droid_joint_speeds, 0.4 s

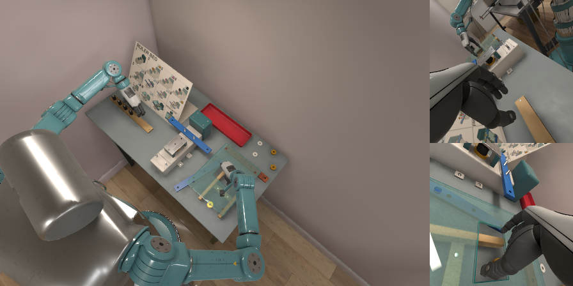R joints 38 55 -48 96 74 -49 -23, 482 -267 54, 0 0 -100, 67 74 0, 49, tips 16 4 125, 15 91 125, 6 43 74. L joints 58 32 -35 63 85 -98 -84, 519 254 135, 0 0 -100, 20 98 0, 34, tips 15 -22 124, 24 -72 125, 6 -72 125. Torso joints 344. Base. Camera 111 -334 1120, 41 16 -90, 49 -87 7

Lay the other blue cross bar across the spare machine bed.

[-0.02, -0.02, -0.01, -0.04, -0.01, 0.03, -0.03, 0.47, 0.000, -0.008, 0.000, 0.000, 0.008, 0.000, 0.000, 0.000, 0.000, 0.00, 0.00, 0.00, 0.00, 0.00, 0.00, 0.00, 0.64, 0.000, 0.000, 0.000, 0.000, 0.000, 0.000, 0.000, 0.000, 0.000, 0.000, 0.000, 0.000, 0.000]
